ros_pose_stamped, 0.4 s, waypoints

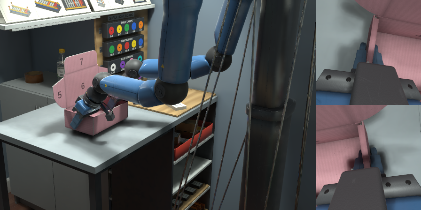R 557 -61 42, 55 -1 -84, 4 -100 4, 14. L 548 149 45, 59 3 -81, 3 -100 -2, 14. Base. Camera -469 1178 627, 51 -79 -33, -84 -55 2
right_pose: {position: {x: 0.5575, y: -0.0613, z: 0.0423}, orientation: {x: 0.958, y: 0.023, z: 0.287, w: 0.012}}
right_gripper: {position: 0.0140}
left_pose: {position: {x: 0.5481, y: 0.1493, z: 0.0446}, orientation: {x: -0.950, y: -0.012, z: -0.311, w: 0.013}}
left_gripper: {position: 0.0135}
base: {forward: 0.0000, left: 0.0000, turn_left: 0.000}

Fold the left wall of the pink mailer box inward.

right_pose: {position: {x: 0.5576, y: -0.0612, z: 0.0420}, orientation: {x: 0.957, y: 0.025, z: 0.287, w: 0.022}}
right_gripper: {position: 0.0097}
left_pose: {position: {x: 0.5479, y: 0.1501, z: 0.0448}, orientation: {x: -0.950, y: -0.012, z: -0.310, w: 0.017}}
left_gripper: {position: 0.0098}
base: {forward: 0.0090, left: -0.0769, turn_left: -0.002}
